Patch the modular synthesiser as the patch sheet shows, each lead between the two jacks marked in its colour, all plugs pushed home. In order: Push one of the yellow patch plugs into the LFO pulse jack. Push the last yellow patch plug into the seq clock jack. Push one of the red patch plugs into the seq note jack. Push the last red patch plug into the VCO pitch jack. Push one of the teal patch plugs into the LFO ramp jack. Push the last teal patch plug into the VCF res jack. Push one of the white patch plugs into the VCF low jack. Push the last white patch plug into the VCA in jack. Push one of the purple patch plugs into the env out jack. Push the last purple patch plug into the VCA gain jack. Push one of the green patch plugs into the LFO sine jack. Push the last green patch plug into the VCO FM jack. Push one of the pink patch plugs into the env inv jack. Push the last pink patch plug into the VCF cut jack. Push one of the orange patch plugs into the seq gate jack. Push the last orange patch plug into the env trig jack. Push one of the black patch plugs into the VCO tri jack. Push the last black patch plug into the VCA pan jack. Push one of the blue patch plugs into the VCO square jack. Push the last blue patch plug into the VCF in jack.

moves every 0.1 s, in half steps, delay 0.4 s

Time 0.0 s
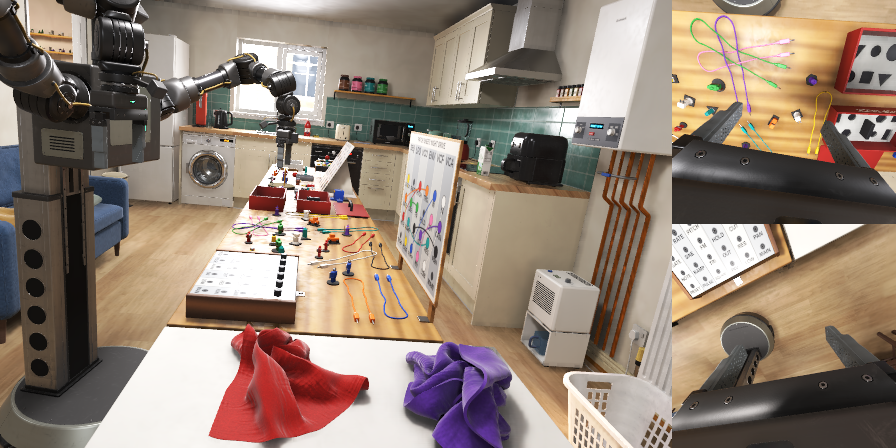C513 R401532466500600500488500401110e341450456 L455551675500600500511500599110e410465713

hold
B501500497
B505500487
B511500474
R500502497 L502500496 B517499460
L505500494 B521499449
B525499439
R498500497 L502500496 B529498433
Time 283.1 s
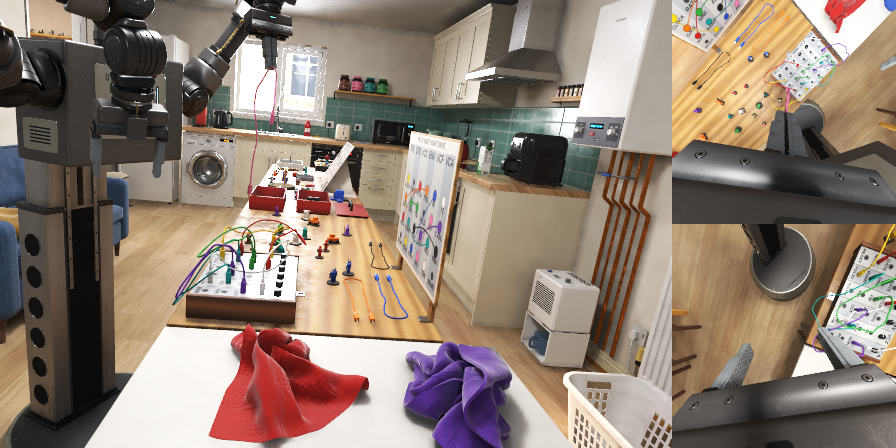C513 R408536457483596523580500559090e367456409 L457476548515597479418500443002e437419625

B506500500
B505500500
B505500500
B506500500
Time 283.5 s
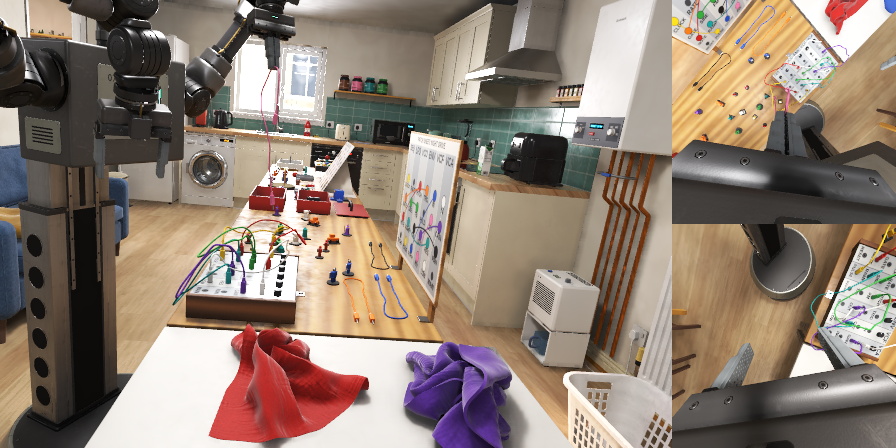C513 R410536456483596523580500559090e369456408 L459476547515597478418500443002e439419625

B506500500
B506500500
B505500500
B506500500
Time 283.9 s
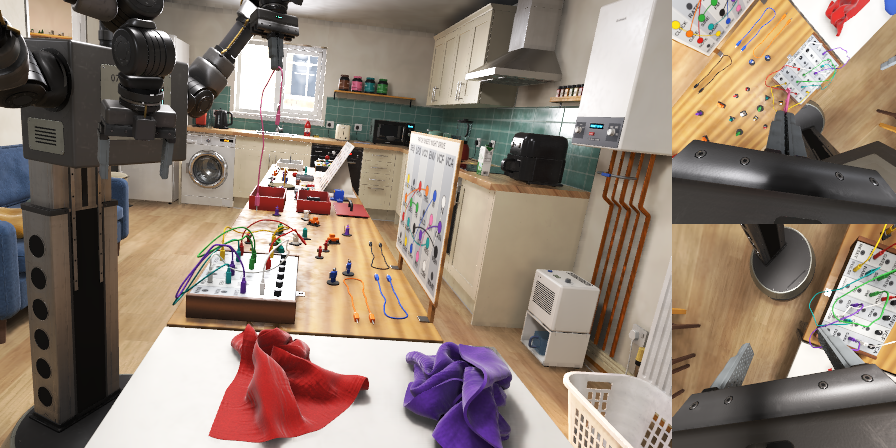C513 R412536455483596523580500559090e371456407 L461476546515597478418500443002e441419624

B505500500
B505500500
B505500500
B505500500
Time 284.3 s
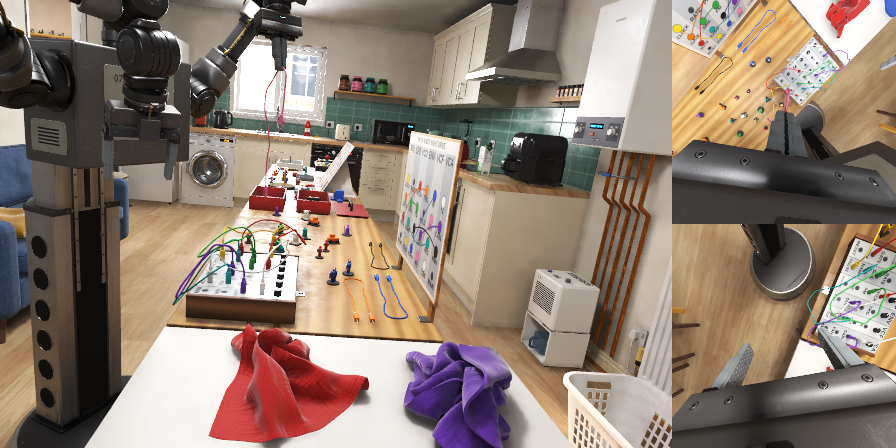C513 R415536454483596523580500559090e374456406 L463476545515597479418500443002e443419623

B505500500
B504500500
B504500500
B503500500
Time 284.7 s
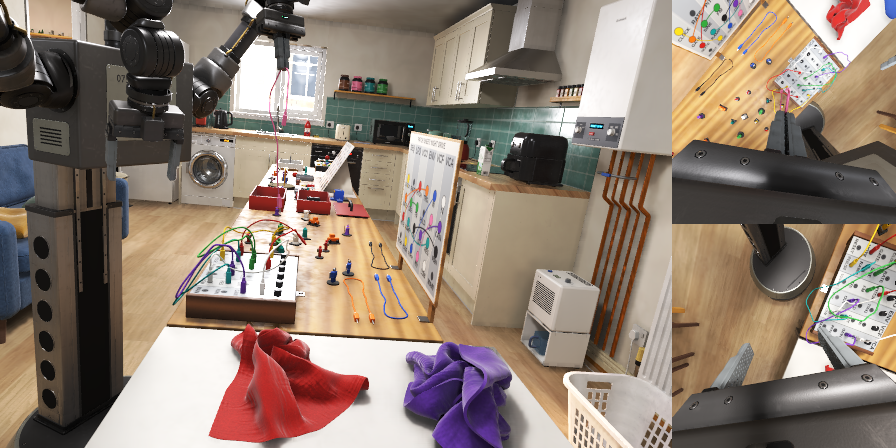C513 R417536453483596523580500559090e375456405 L465476544515597479418500443002e445419622

B503500500
B503500500
B503500500
B502500500
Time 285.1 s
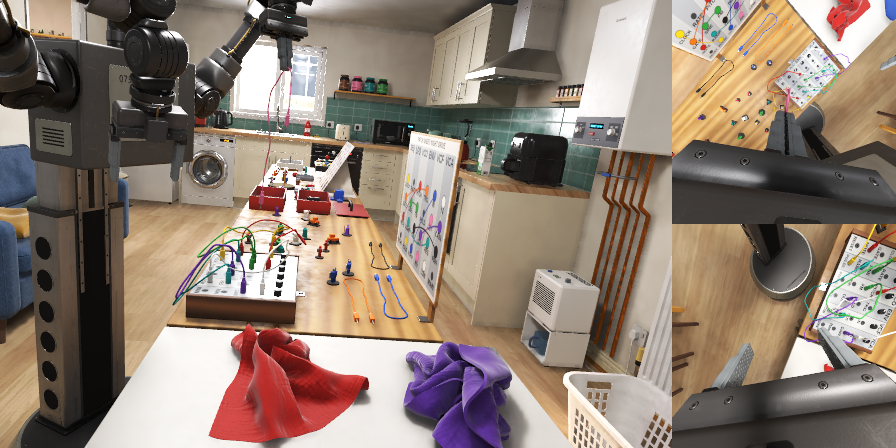C513 R418536453483596523580500559090e377456405 L467476543515597479418500443002e447419621

B502500500
hold
B502500500
hold
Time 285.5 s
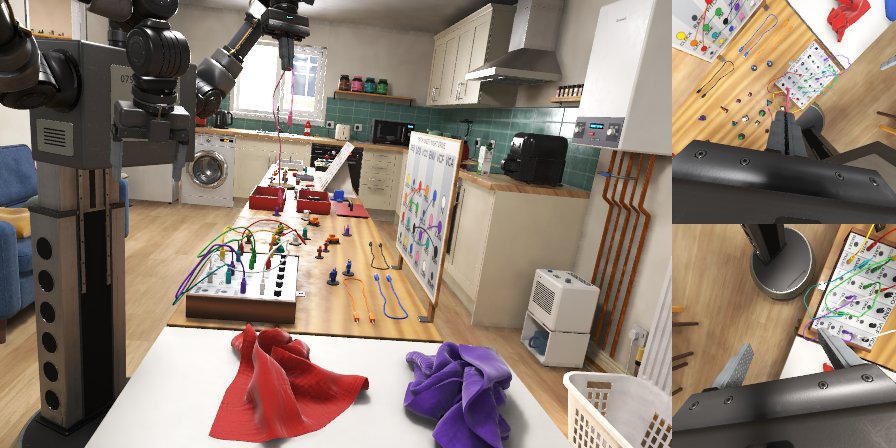C513 R419536452483596523580500559090e378456404 L468476543515597479418500443002e448419621

hold
B505500500
B518500500
B534500500
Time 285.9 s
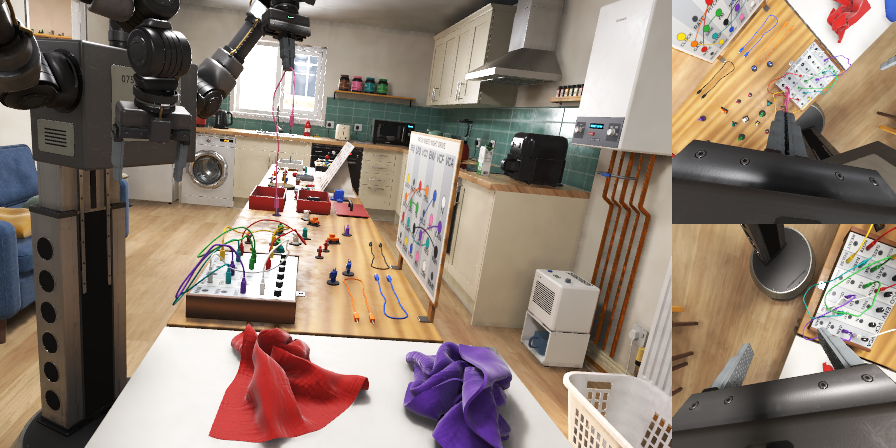C513 R420536452483596523580500559090e379456404 L468476543515597478418500443002e449419620

B547500500
B551500500
B547500501
B534500501
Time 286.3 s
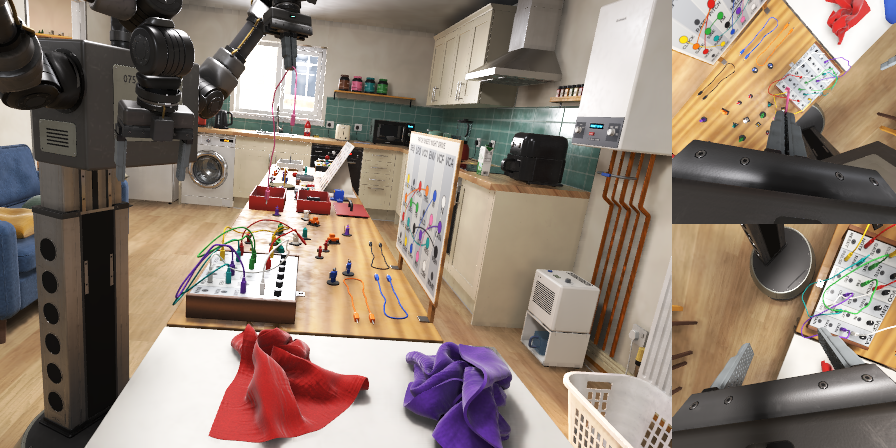C513 R424535450484596523581500559090e385456401 L472475541516596478418501443002e455419618

B517500500
hold
hold
hold
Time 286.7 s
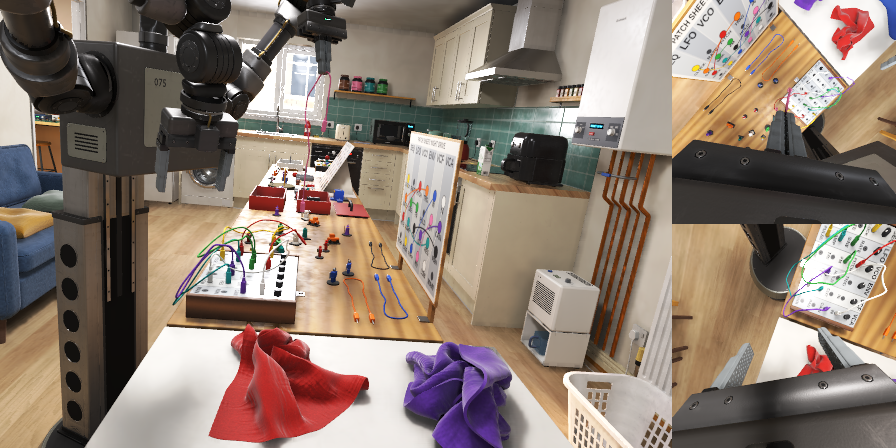C513 R445536441482596524580501559090e402456394 L494477532514597479418499443002e472419610

hold
hold
hold
hold
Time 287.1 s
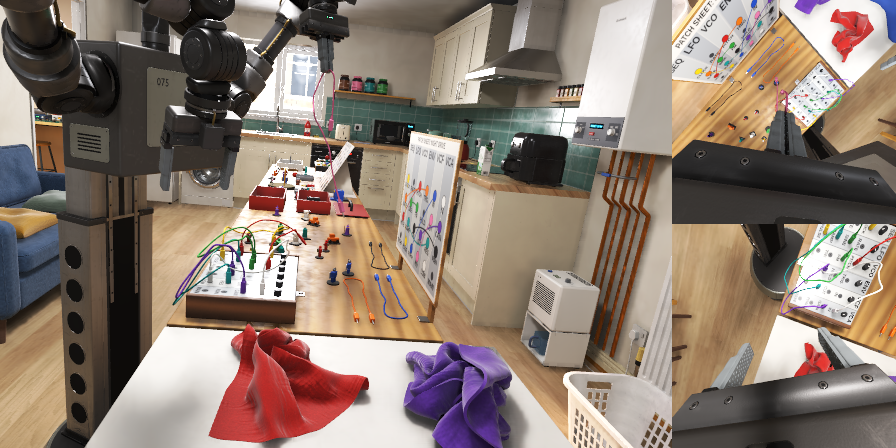C513 R443535442483596523580500559090e403456394 L491475533515596478418500443002e472419610

hold
hold
hold
hold
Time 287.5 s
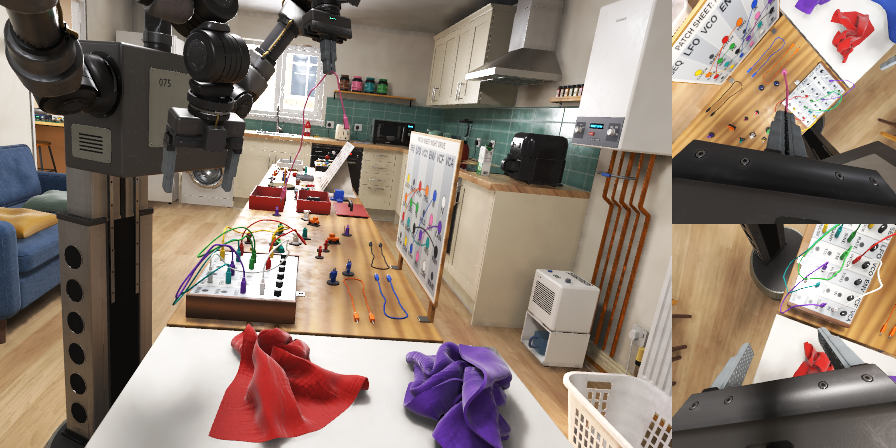C513 R444536441483596523580500559090e403456394 L493476532515597479418500443002e473419610

hold
hold
hold
hold
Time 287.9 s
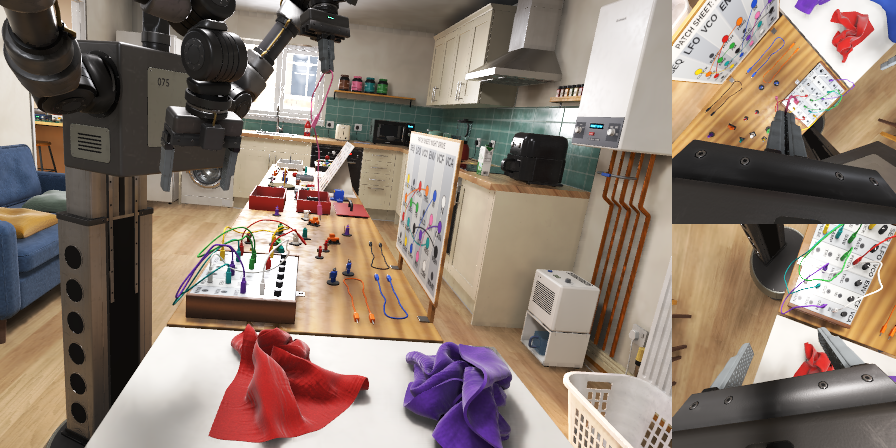C513 R444536441483596523580500559090e403456394 L493476532515597479418500443002e473419610

R506504515504506502500 L497500492496500498500
R515508534506512505503 L491498484491500494500
R522514556512520509500 L483494475484500489500
R530516573517528509507 L478490471479498486500
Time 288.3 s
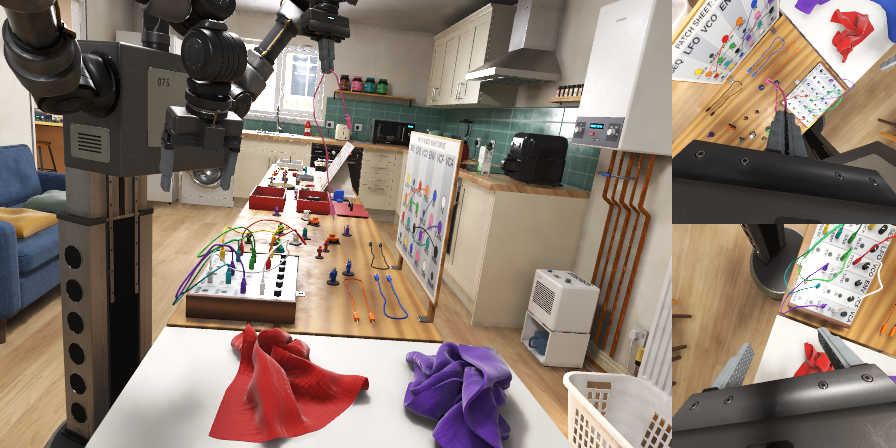C513 R444536442483596523580500559090e403456394 L492476532515597478418500443002e473419610

R539522591523536510500 L479490469478498484500
R546524603526540511503e546556501 L479490469479498486500
R552526614530544510500e546564501 L479492466479500486500
R554526617532544509504e543570500 L477492467479500486500
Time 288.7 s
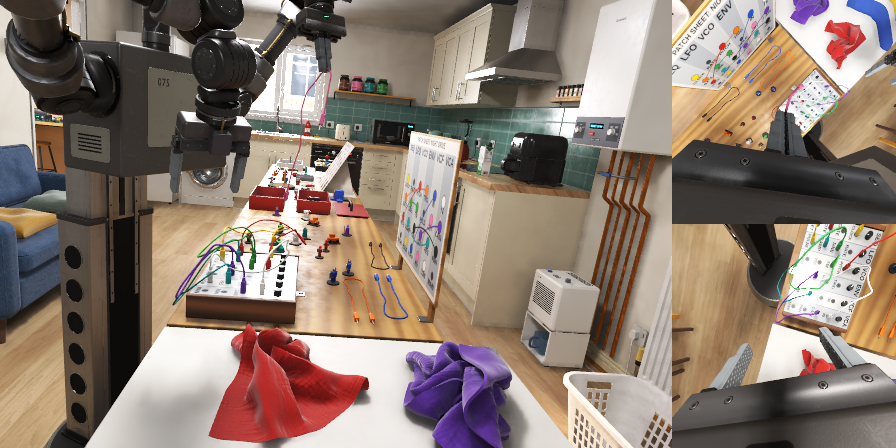C513 R448538451482593532587500549097e408460394 L490475528521593470418500443002e473419612

R555526619532546506500e540580500 L477490467478500484500
R555526619532546503500e539580505 L476488468478498484500
R554524614533546500500e536582508 L476488468478498484500e500498493
R553522606532542499500e534580512 L477492470479498486500e508502487
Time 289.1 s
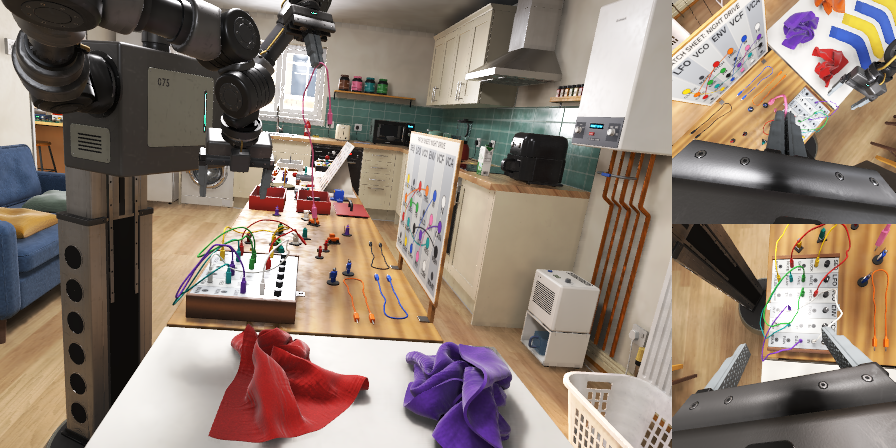C513 R457543472487584552597500524104e417472395 L486474522530586458419500442002e472419613

R546520591528538497500e530572513 L483494475483500488500e509502486
R541516577522532496500 L489494483488500491500e500498490
R531510557518524497500 L494496492
R520506540512516496500 L495498496497500500500
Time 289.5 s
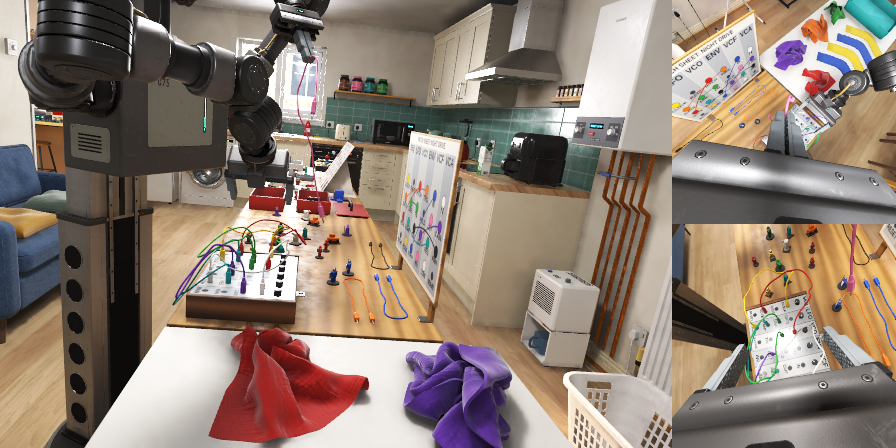C513 R467548493503572570600500495104e425487397 L481472516539575447419500441002e472419612

R511504522508510497500
hold
hold
hold
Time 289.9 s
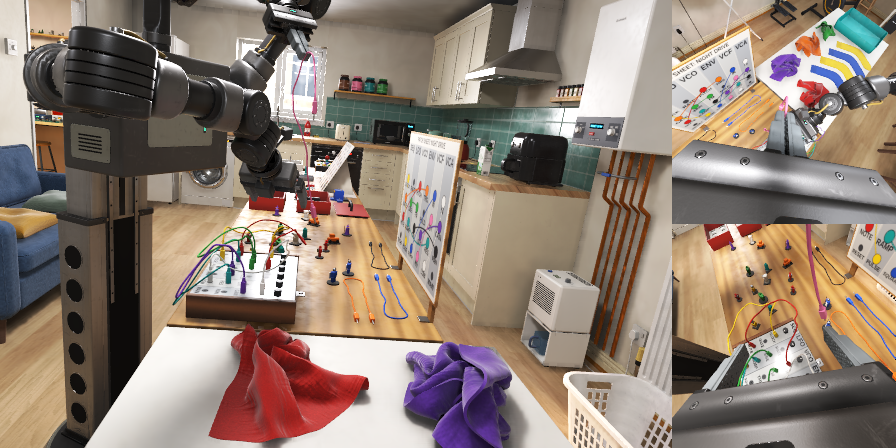C513 R473550505517563576598500478104e430496399 L480471513542571443419500441002e472419611

hold
hold
hold
hold
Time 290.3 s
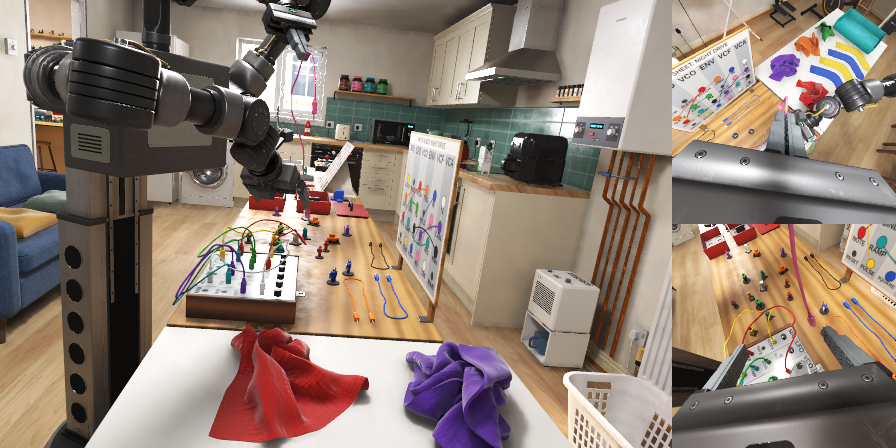C513 R474550506519561577597500476104e430498400 L480471513542571443419500441002e472419611

hold
hold
hold
R502500513
